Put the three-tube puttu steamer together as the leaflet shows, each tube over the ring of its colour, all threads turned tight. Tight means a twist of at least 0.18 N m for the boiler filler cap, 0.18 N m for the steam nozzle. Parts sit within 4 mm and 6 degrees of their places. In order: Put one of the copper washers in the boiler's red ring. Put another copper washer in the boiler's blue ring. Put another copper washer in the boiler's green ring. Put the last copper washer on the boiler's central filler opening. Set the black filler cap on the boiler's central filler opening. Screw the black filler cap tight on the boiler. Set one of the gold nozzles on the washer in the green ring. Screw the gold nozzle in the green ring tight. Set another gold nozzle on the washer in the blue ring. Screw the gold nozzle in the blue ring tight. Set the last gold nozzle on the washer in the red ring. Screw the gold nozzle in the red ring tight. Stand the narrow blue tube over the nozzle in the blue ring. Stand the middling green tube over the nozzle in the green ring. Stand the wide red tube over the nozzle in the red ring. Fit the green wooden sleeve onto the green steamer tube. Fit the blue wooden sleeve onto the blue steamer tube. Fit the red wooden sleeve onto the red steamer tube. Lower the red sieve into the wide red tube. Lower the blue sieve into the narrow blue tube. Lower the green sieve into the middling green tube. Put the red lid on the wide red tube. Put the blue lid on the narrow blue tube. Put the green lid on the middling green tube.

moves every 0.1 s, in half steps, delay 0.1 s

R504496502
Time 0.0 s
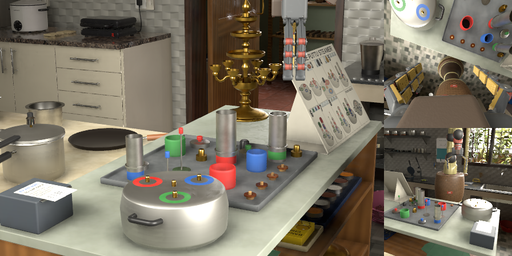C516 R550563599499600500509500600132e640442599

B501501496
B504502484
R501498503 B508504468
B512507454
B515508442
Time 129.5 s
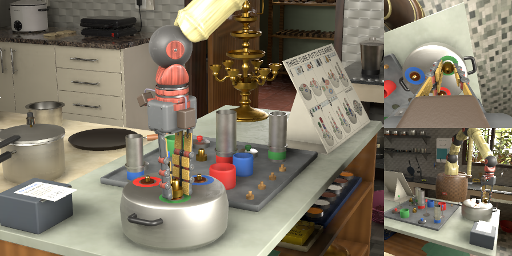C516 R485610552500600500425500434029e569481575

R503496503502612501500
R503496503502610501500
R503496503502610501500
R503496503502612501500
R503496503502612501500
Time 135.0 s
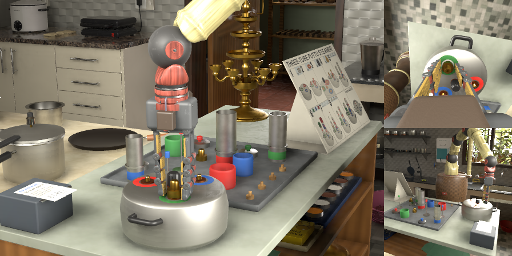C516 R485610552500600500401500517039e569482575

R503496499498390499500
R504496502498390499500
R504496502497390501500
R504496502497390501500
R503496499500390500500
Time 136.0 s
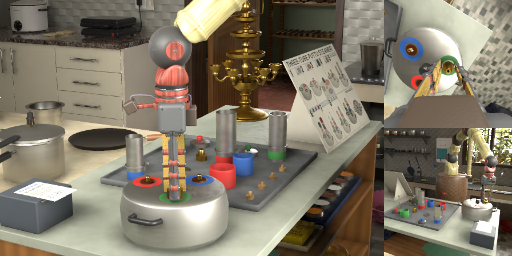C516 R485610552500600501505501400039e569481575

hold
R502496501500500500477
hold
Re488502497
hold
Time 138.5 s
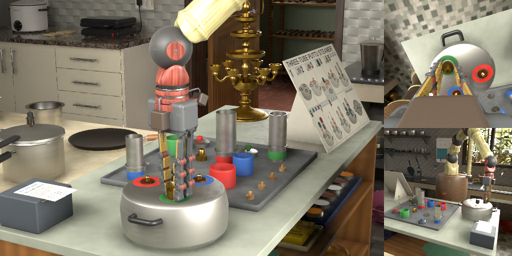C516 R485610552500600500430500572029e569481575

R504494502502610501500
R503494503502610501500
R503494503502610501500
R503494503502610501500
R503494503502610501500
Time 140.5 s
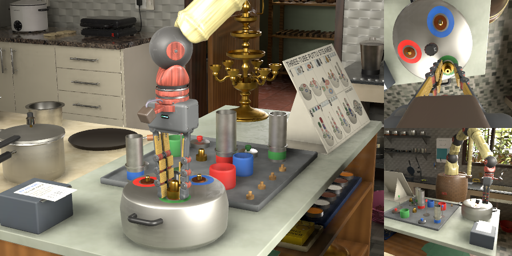C516 R485610552500600499583500444029e569481575

R504494506502516501500
hold
hold
R504496502500500500500
hold
hold
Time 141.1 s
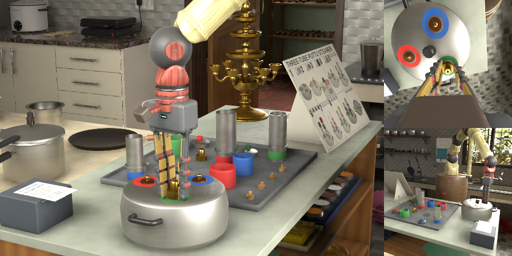C516 R486610552500600499577499437029e569481575

hold
hold
hold
hold
R503496499
R504496502
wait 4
R504496502500500500511
hold
hold
hold
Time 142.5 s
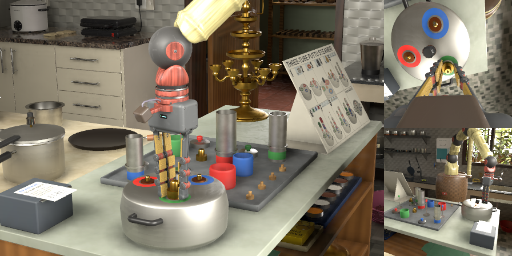C516 R486610552500600499577499437029e569481575

hold
hold
R503496499
hold
hold
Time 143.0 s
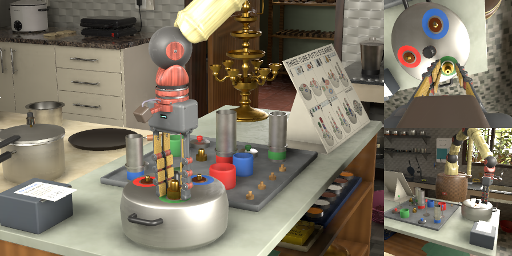C516 R486610552500600499577499437040e569481575

hold
R503476503502502501500
R505454509502502501491
R512434523499498502500
R525432543
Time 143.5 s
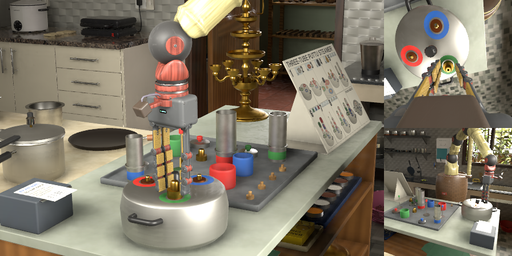C516 R486606553500600500577500436040e571479575

R536442568500496500500
R547460588
R551474599501498498500
R553480599501498498500
R551482599
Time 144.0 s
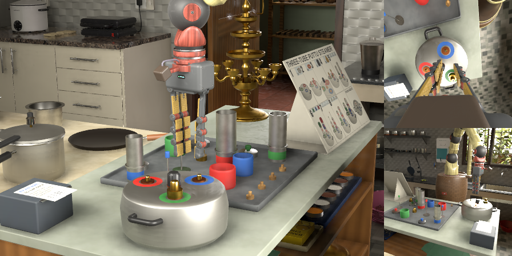C516 R495594572499600500579500438031e581466586

R553482599501498498500
R554484600
R553486599502498501500
R553486599502496501500
R553488599
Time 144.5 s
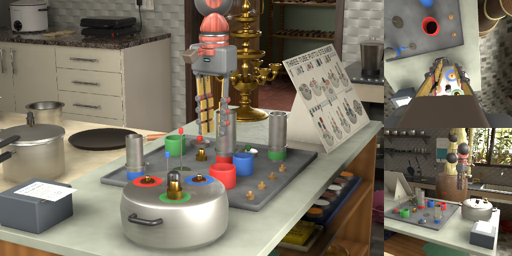C516 R508591598499600499580500439031e592458598

R552488601501498498500
R552488601501498498500
R552486601
R552486601503496499500
R554486600
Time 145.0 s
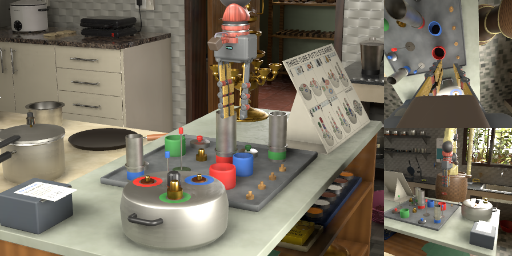C516 R521588625499600499581500441031e601453608

R554488600
R552488601501498498500
R552490601501496498500
R552490601
R552492601503498499500
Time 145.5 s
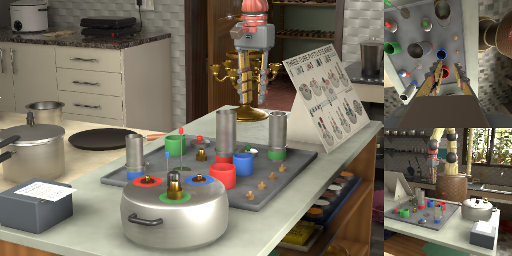C516 R535586652500600499583500444031e609451618

R552498601503496499500
R552506601
R552518601500498500500
R549532598500496500500
R546548590
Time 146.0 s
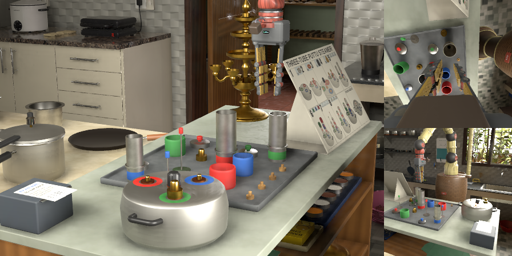C516 R548587678500600499584500446031e612453629

R543564577503496499500
R535582561503496499500
R526594546503496499500
R516592529
R509584515504498502500
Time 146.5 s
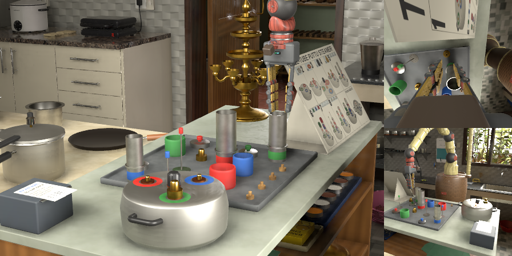C516 R558606698500600499586499449031e608463645

R502562505504498502500
R503540499502498501500
R501520498
R502510496
hold
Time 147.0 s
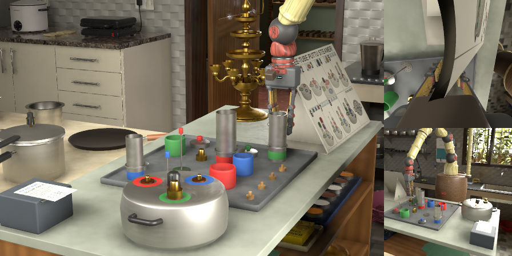C516 R559621700500600500587500450031e603471651

R501500498
hold
hold
hold
R501496498
hold
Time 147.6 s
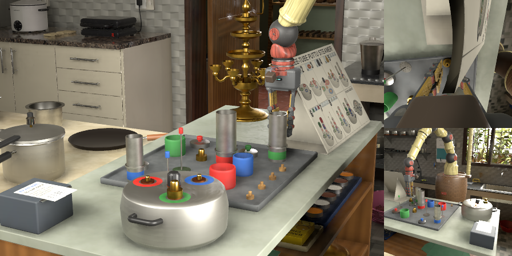C516 R559622700500600500587500450031e603472652

R500496496
hold
R500496496
hold
hold
hold
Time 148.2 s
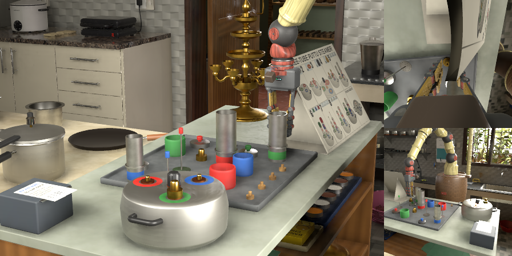C516 R558622700500600500587500450031e603472651

R501508498
R501520498
R501530498
R498532499
R501528498
R502520496
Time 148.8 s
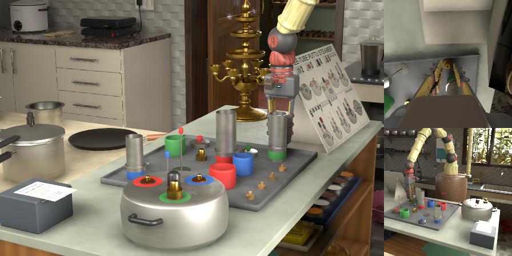C516 R558628700500600500587500450031e601476654

hold
R503500497
hold
R501498498500500500478
hold
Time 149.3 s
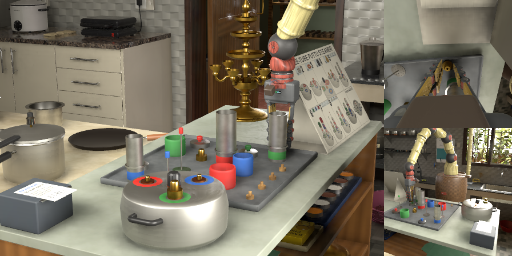C516 R558631700500600500587500450031e600477655

hold
hold
hold
R503496499
hold
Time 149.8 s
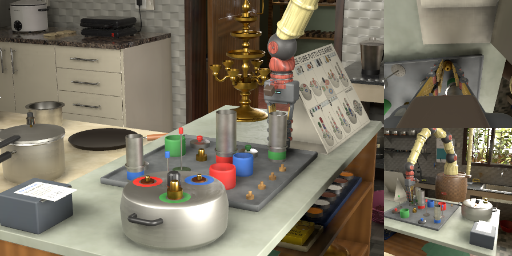C516 R558631700500600500587500450022e600477655

hold
hold
R501496498500500500493
hold
hold
R501496498502500501504
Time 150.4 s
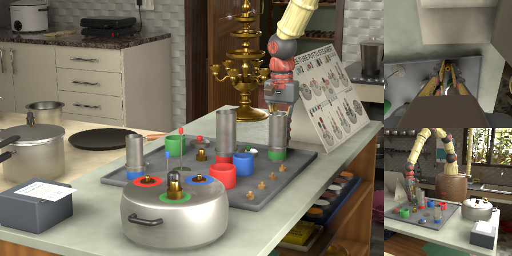C516 R558631700500600500587500450015e600477655

hold
R501496498500500500500
hold
hold
R503480499500496500500
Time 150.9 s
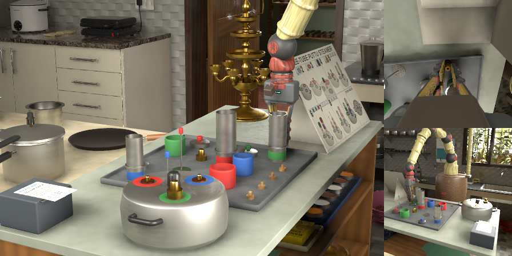C516 R558631700500600500587500450015e600477654

R501458498500494500500
R499430497500490500500
R493410495500484500500
R487398490500478500500
R480394485498476499500
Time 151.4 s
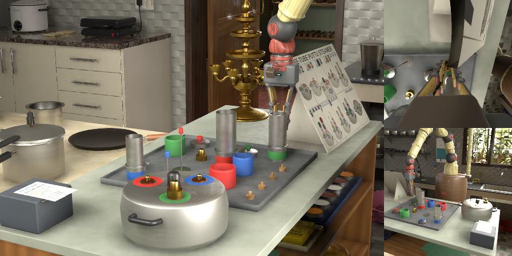C516 R557616699500600500591501459015e604470649

R469396480498474499500
R459400473500472500500
R450410461500470500500
R442420448498468499500
R438438436498468499500
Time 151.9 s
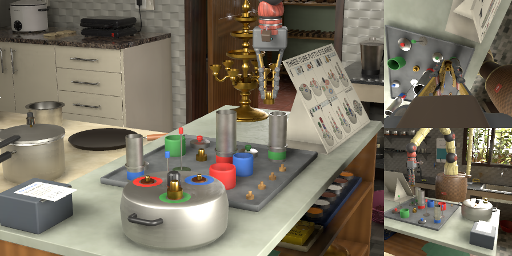C516 R547590691500600500599500484015e609458637

R436454426500468500500
R442474413500470500500
R447486407499472502500
R453498403497474501500
R455504402497476501500
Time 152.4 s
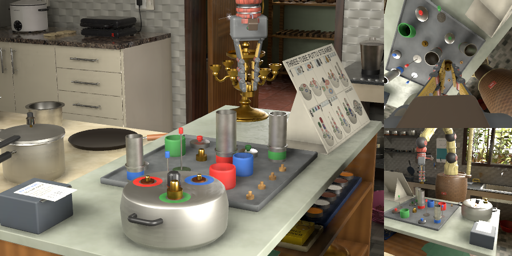C516 R531582669500600501599500512015e605454626

R457510403497478501500
R457510403499478502500
R460510402499478502500
R463508401497478501500
R465508400497478501500
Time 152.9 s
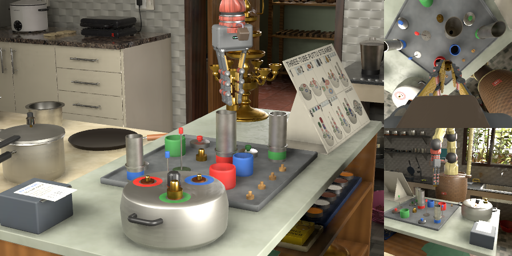C516 R519585643500600501595499532015e600455616

R465510400497478501500
R465510400499478502500
R465510400499478502500
R468508399498482499500
R470510398498484499500
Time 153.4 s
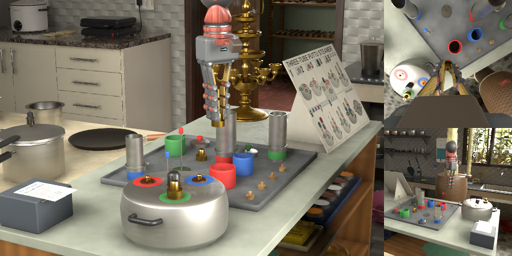C516 R509589615500600501586499551015e594457606

R470512398497484501500
R472516398499484502500
R473518401499482502500
R476524405497478501500
R482528420497474501500
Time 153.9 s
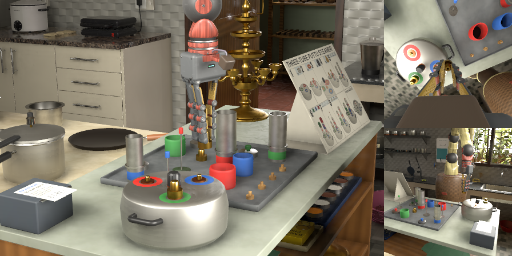C516 R501594587500600501577499564015e586462594

R488530442497474501500
R495526472497480501500
R500516491499488502500
R502508501499494502500
R504504502
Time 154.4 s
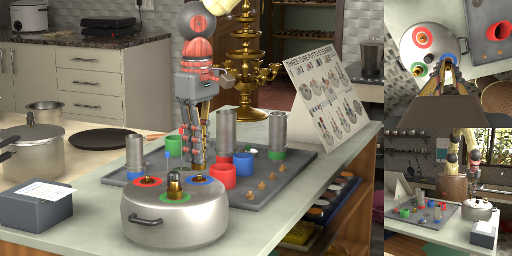C516 R498601577500600500564500577015e580468588

hold
hold
hold
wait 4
R505496502
R505496504
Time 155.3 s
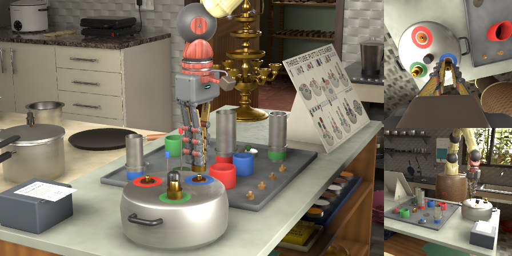C516 R498602577500600500564500577015e580468588

hold
hold
hold
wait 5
R504498500
R503500499
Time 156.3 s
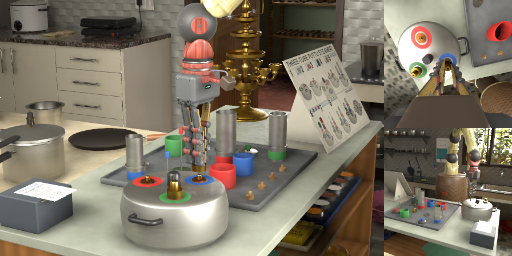C516 R498602577500600500564500577015e580468588

R503504499
R503504499
R504506500
R504504502
R504504502
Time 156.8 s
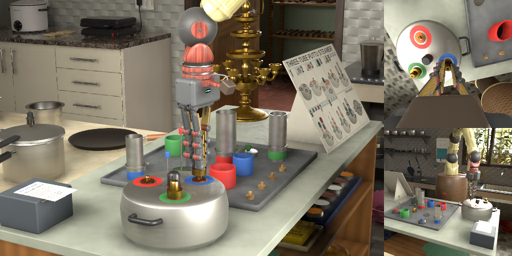C516 R498604577500600500564500577015e579469588

R504504502
R504504502
hold
hold
R504500502500544500500
